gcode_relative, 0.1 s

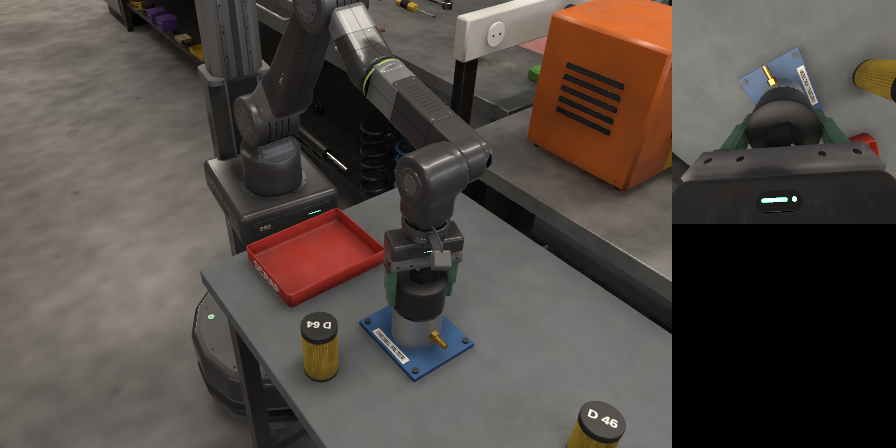R 675 14 924, 0 0 -100, -26 -97 0, 83. Base. Camera 1216 -396 1592, -71 35 -62, 46 89 -2

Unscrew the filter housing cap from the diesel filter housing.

G91 G1 X0.0 Y-0.1 Z1.0 A0.0 B0.0 C0.8 S73.5
